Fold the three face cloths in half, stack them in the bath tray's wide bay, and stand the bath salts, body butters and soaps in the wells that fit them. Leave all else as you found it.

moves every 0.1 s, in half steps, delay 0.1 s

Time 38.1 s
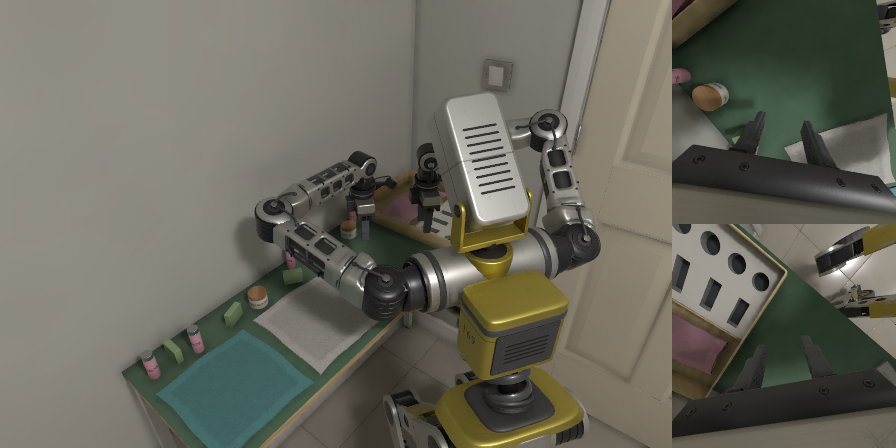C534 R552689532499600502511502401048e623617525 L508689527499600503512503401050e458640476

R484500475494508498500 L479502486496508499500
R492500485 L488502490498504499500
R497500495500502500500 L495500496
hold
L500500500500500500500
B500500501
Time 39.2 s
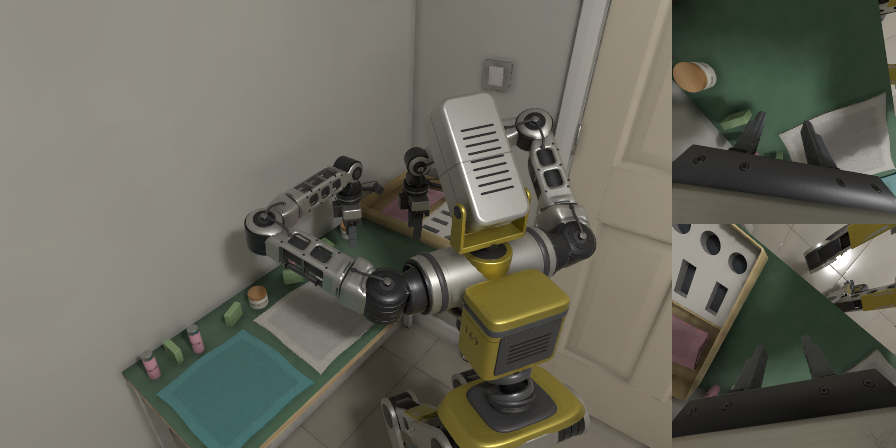C534 R544689526500600500512500401048e615617526 L499689520500600501513501401050e453641467

R498500499 L498500499 B500500560
B500500567
B500500573
B500500576
R498500499 B500500578
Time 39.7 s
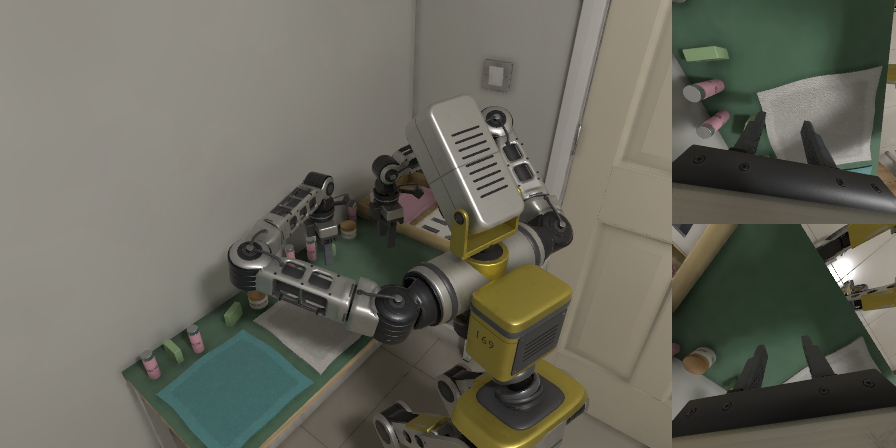C534 R522689516500600500536500407048e593617534 L480689500500600501536501407050e449641439

B500500577
B500500574
B500500569
B500500563
B500500555
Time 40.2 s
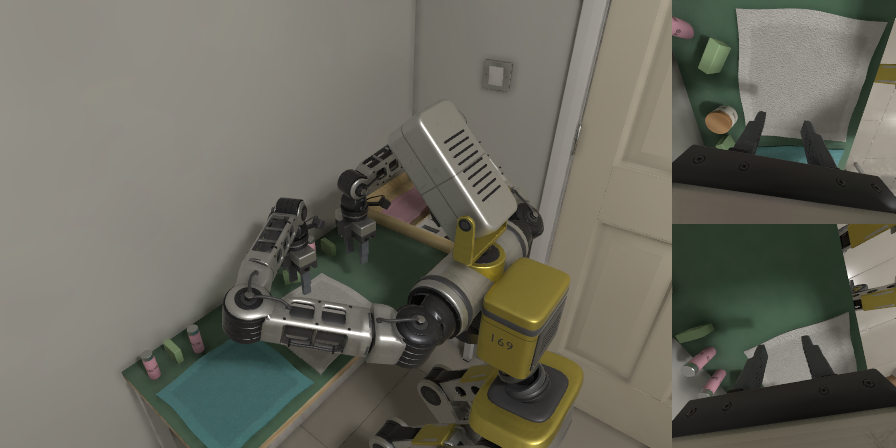C534 R500689498500600500562500421048e560617535 L465689470500600501562501422050e454641399

R503500500 B500500545
B500500534
R501500502 B500500523
L501500502 B500500511
hold
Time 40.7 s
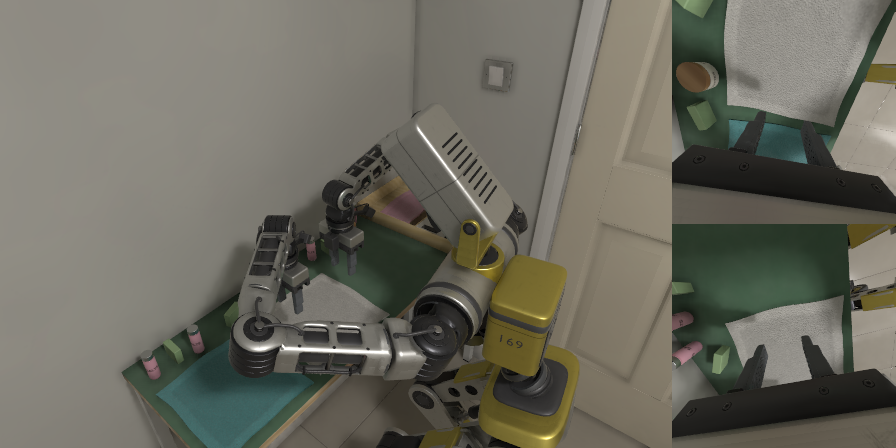C534 R494689489500600500571500429048e549617533 L462689458500600501571501429050e459641386

R501500502
hold
hold
R500506500 L500506500
R500512500 L500512500
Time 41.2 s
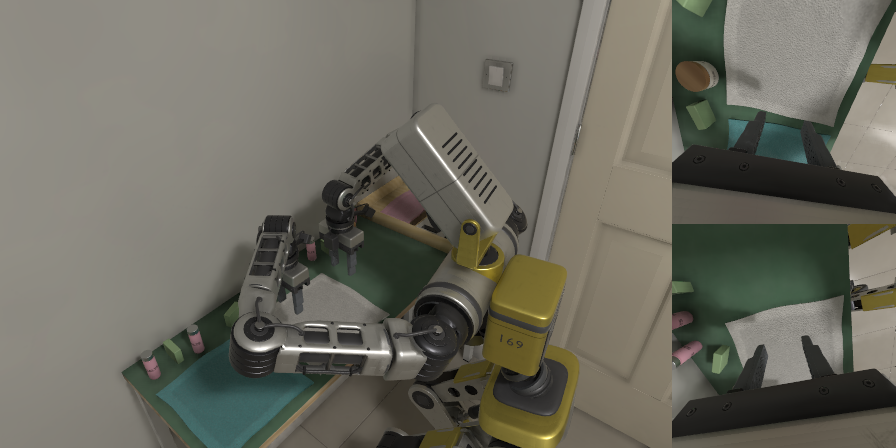C534 R494689490500600500570500429048e549617533 L462689458500600501571501429050e459641386

R499520498 L499520498
R499528498 L499526498
R499538498 L499536498
R500546500 L498546501
R499552498 L498552501
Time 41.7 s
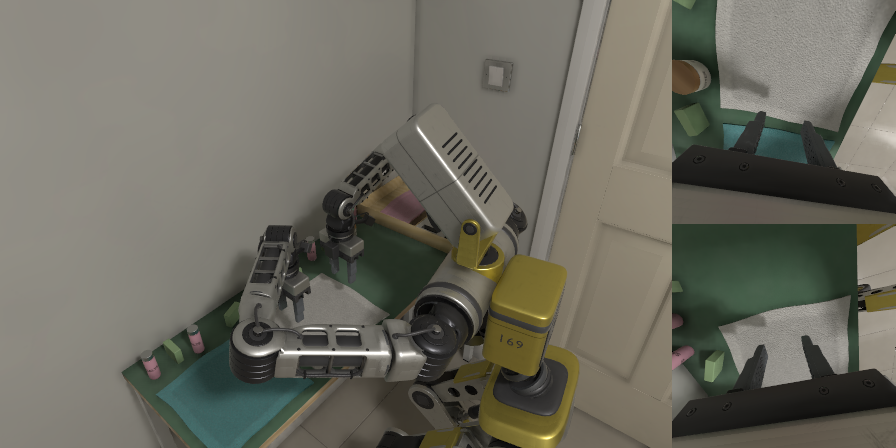C534 R494697489500600500570500429048e547619534 L462697458500600500571501429050e459644385

R499554498 L499554498
R498552501 L499552498
R500548500 L500548500
R500540500 L500540500e498512501
R500530500 L500532500e499504503
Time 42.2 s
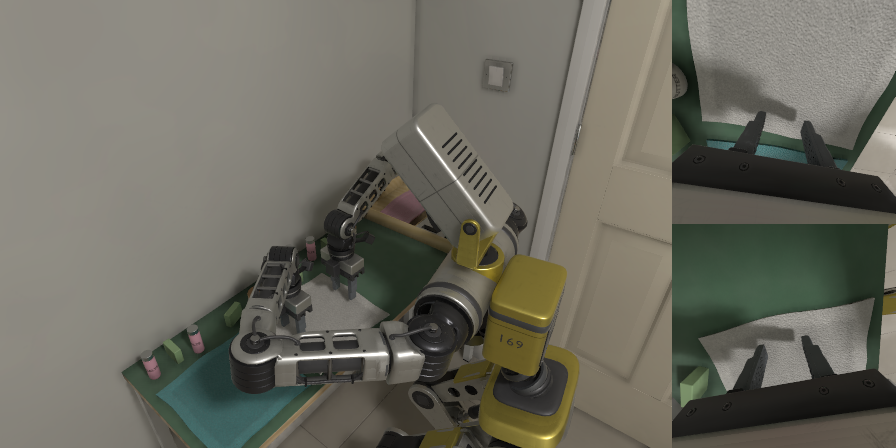C534 R494711489500600500570500429048e542625534 L462710458500600500571501429050e458651385

R500522500 L500522500e499504503
R500514500 L500514500
R500506500 L500508500
R500504500
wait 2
R500504500500500500496 L500504500500500500494
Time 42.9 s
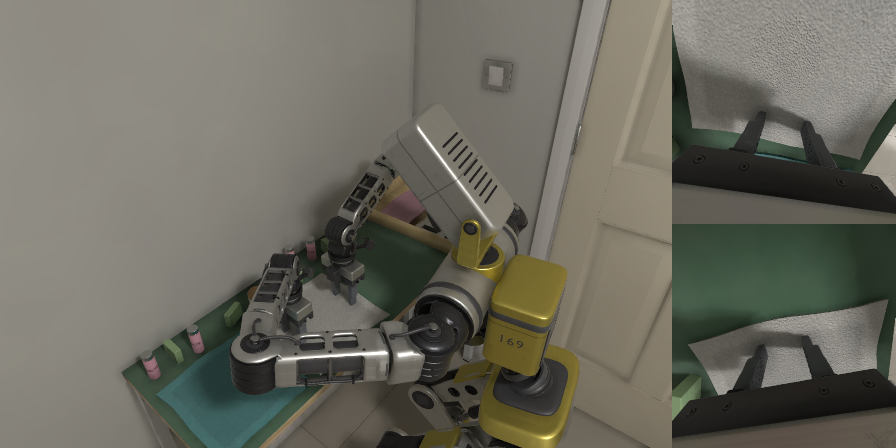C534 R494714489500600500570500429048e541627534 L462714458499600501571501429050e458652386

hold
hold
hold
R500504500500500500494 L500504500500500500494
hold
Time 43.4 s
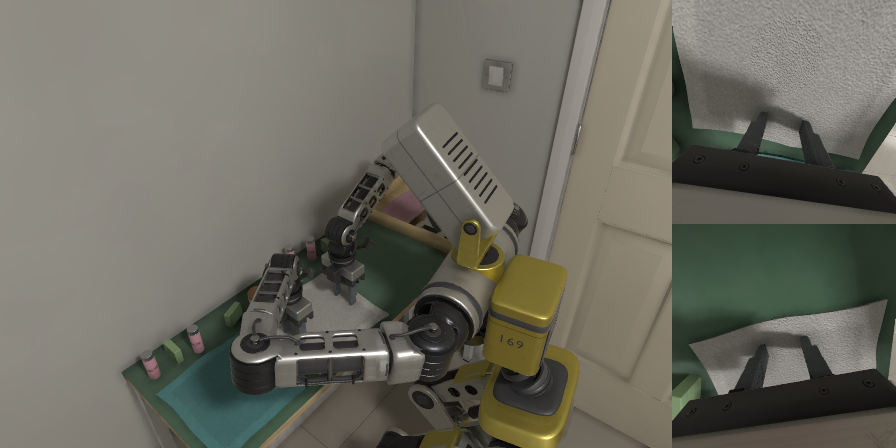C534 R494714489500600500570500429045e541627534 L462714458499600501571501429045e458652386

hold
hold
R500504500499500498494 L500504500500500500494
hold
R500504500500500500500
hold
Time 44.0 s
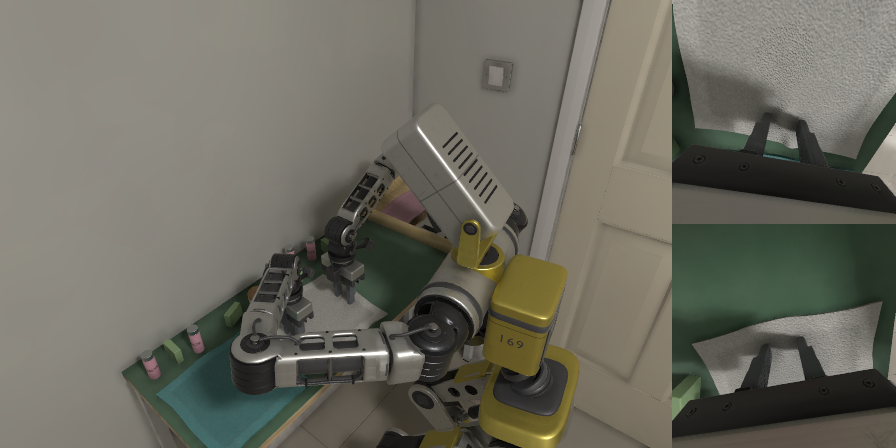C534 R494714489500600500570500429036e541628534 L462714458499600501571501429036e458652386

R500504500500500500493 L498504501500500500494
hold
hold
hold
R500504500500500500494 L500504500500500500494
hold
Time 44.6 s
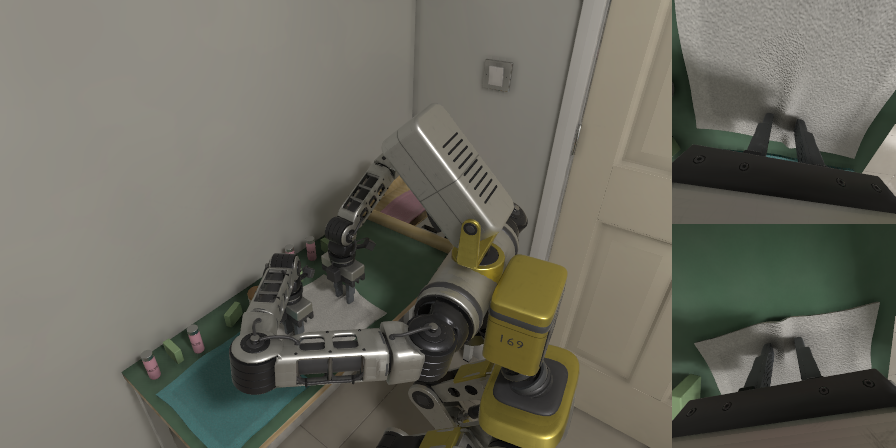C534 R494714489500600500570500429025e541627534 L462714458499600501571501429026e457652386

hold
hold
R500504500499500498494 L499504498499500498494
hold
hold
hold
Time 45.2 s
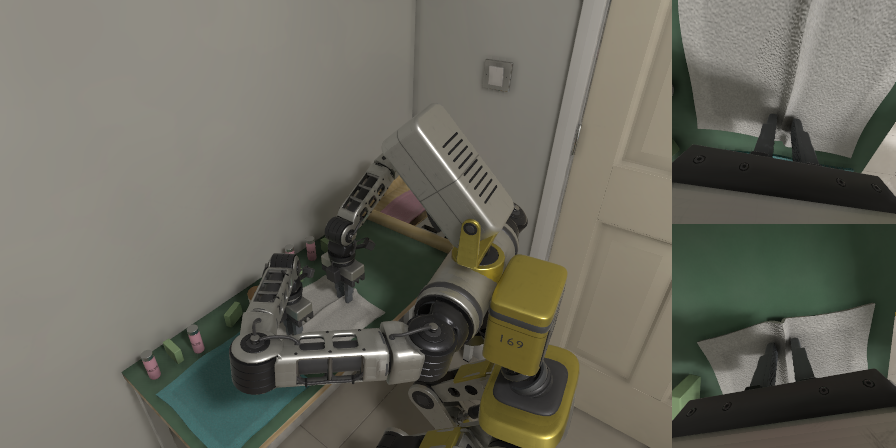C534 R494714489500600500571500429020e541628534 L462714458500600500571500429021e457652386

R500504500500500500494 L498504501500500500494
hold
hold
hold
R500504500500500500494 L499504498500500500494
hold
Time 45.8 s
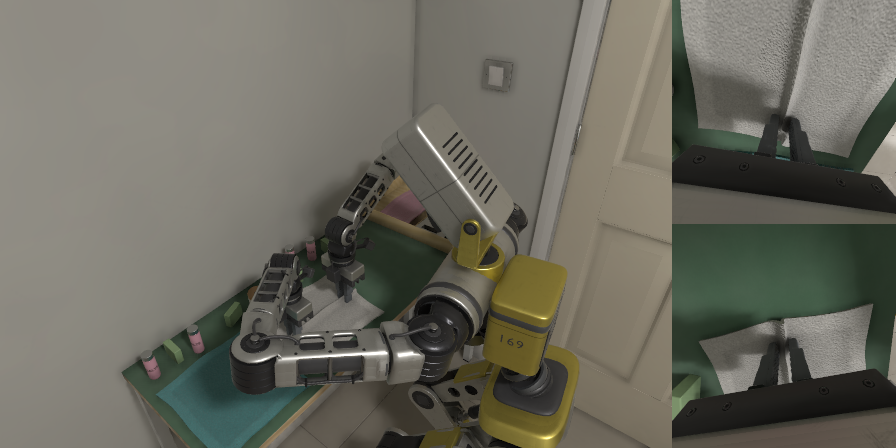C534 R494714489500600500570500429010e541627534 L462714458500600500571500429011e457652386

hold
hold
R500504500500500500495 L500504500500500500495
R500504500500500500495 L500504500500500500495
hold
